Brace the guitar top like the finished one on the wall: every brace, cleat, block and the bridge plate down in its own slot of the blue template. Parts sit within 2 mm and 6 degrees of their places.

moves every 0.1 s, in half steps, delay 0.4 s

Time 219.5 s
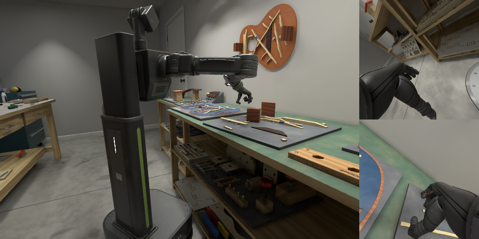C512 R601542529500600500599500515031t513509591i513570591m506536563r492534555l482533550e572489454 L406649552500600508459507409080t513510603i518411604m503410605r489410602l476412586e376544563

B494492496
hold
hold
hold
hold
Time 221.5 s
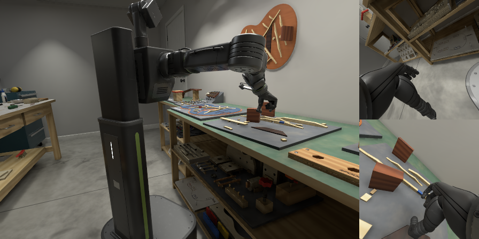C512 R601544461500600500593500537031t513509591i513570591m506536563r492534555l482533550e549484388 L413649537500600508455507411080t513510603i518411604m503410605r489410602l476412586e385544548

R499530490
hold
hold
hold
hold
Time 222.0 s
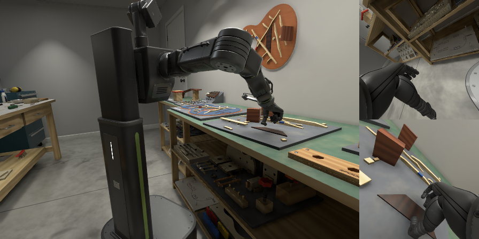C512 R599554446501600501589499546031t513509591i513570591m506536563r492534555l482533550e536482379 L413649537500600508455507411080t513510603i518411604m503410605r489410602l476412586e385544548

hold
hold
R500500502
hold
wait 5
R498502500500498500500
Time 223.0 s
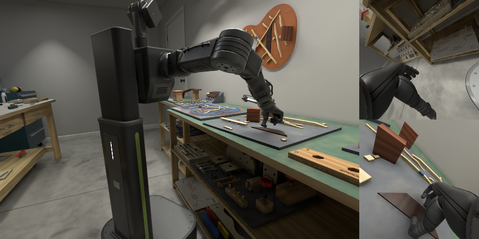C512 R599556446500600500589499545031t513509591i513570591m506536563r492534555l482533550e536483380 L413649537500600508455507411080t513510603i518411604m503410605r489410602l476412586e385544548

R498506500
R498510500498498502500
R498514500
R498520502
R498522502500500500500
R498520500
R500514500
R500508500
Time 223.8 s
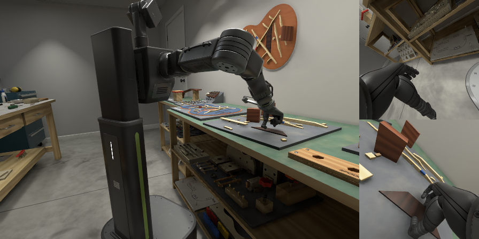C512 R599558446500600500589500546031t513509591i513570591m506536563r492534555l482533550e537483380 L413649537500600508455507411080t513510603i518411604m503410605r489410602l476412586e385544548

hold
hold
hold
Rt501505499i501495500
R500502500
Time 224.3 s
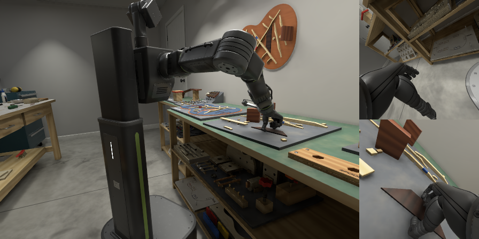C512 R599561446500600500589500546031t513509591i513569591m506536563r492534555l482533550e538484381 L413649537500600508455507411080t513510603i518411604m503410605r489410602l476412586e385544548

Rt501505500
R498500500t500504500i500495500
Rt500501501
Rt499500500i500498500m500500499
Rt500503499i500496499m500500497r499500498l501500498
hold
Rt501504499m500500497r500500497
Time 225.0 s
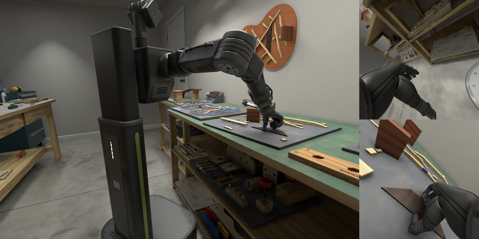C512 R599561446500600500589500546025t513514590i513567591m506536563r492534555l482533550e538484381 L413649537500600508455507411080t513510603i518411604m503410605r489410602l476412586e385544548

Rm500500497l500500498
Rr500500498
Ri500496500m500500497r500500498l500500498
Rr500500498l501501498
hold
Rm500501498r500501498l500501498
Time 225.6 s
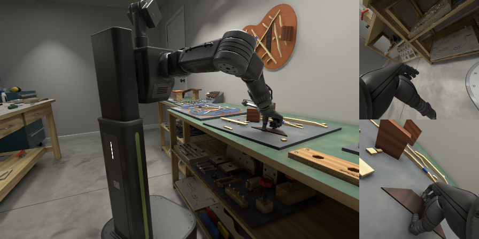C512 R599561446500600500589500546024t513514590i513566591m506536558r492534552l482533547e538484381 L413649537500600508455507411080t513510603i518411604m503410605r489410602l476412586e385544548

hold
R500498500
R498480500
R498454500r500501499
R500418502e473480486
R497392510500498500500t500504500i501495499e471478486
R486394547500486500500
R470414592500472500500
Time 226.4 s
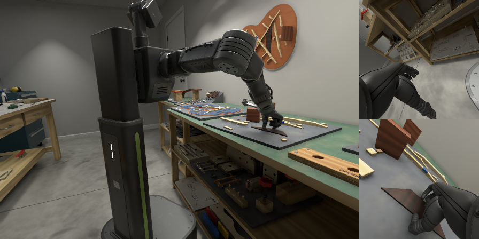C512 R599560446500600500589500546024t514514590i513566591m506537554r492535549l482534544e538483381 L413649537500600508455507411080t513510603i518411604m503410605r489410602l476412586e385544548

R459446629500460500500
R456474647500456500500
R453490653500454500500
R451498656502454500500
R451502656502454500500
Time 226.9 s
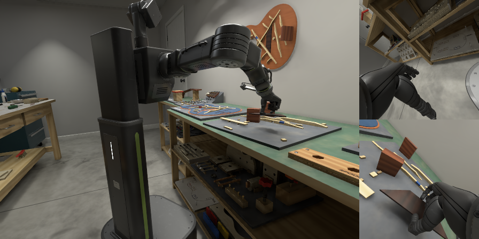C512 R597541452500600500585500552024t514514591i514565592m506537554r492535548l482534544e536480380 L413649537500600508455507411080t513510603i518411604m503410605r489410602l476412586e385544548

R451502656502452500500
R451502654502452500500
R451502654502454500500e584520627
R451500656502454500500e573514637
R451500656502454500500e562508646
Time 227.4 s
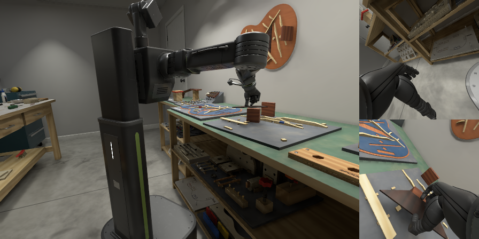C512 R588538484500600499564500577024t514514591i514565592m506537554r492535548l482534544e556483394 L413649537500600508455507411080t513510603i518411604m503410605r489410602l476412586e385544548

R451500654500452500500
R451502654502452500500
R451502654502454500500
R451502654502454498500
R451500654502454498500
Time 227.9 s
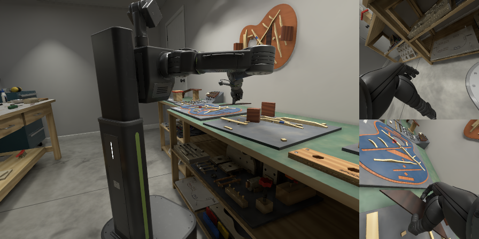C512 R578539518500600499534501594024t514514591i514565592m506537554r492535548l482534544e573487421 L413649537500600507455507411080t513510603i518411604m503410605r489410602l476412586e385544548

R451500656502454498500
R453502657502454500500
R453508653502454500500
R456520645504458500500e431526655
R461536629504462498500e420528642
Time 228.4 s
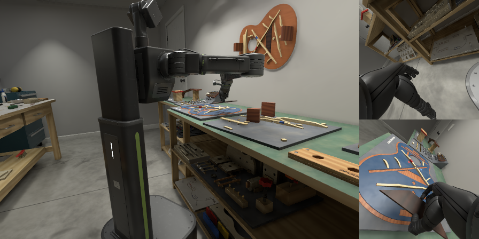C512 R567539551500600499499501600024t514514591i514565592m506537554r492535548l482534544e578489454 L413649537500600507455507411080t513510603i518411604m503410605r489410602l476412586e385544548

R472554592504472498500
R483568555502484498500
R494566524502492498500
R501556506
R502534500
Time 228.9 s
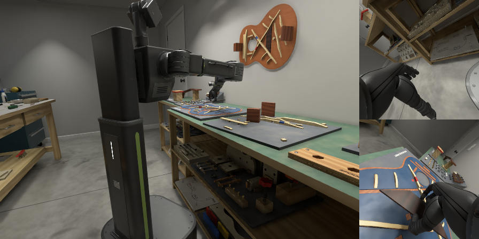C512 R558542583499600499467501594024t514514591i514565592m506537554r492535548l482534544e567494488 L413649538500600507455507411080t513510603i518411604m503410605r489410602l476412586e385544548

R502518498
hold
hold
hold
R500498496
